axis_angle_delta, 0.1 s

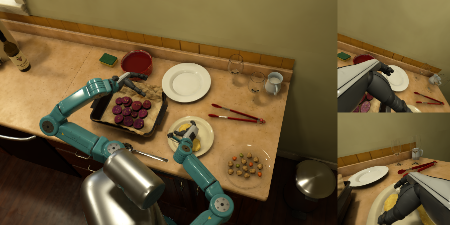R 447 290 45, -8 78 -63, 99 11 0, 57, tips 15 -2 125, 15 96 126, 6 44 74. L 342 433 299, 71 -47 -53, -41 -88 23, 96, tips 15 12 123, 21 -106 124, 4 -106 125. Camera 192 -435 1421, 14 52 -84, 89 -43 -12

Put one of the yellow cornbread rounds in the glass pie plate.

right position: 0.1 0.0 -0.5; rotation: -0.35 -0.28 -0.90 0.1; gripper: 5.0; thumb: 0.0 0.6 0.0; index: 0.0 -0.6 0.0; middle: 0.0 0.0 -0.2
left position: 0.0 0.0 0.0
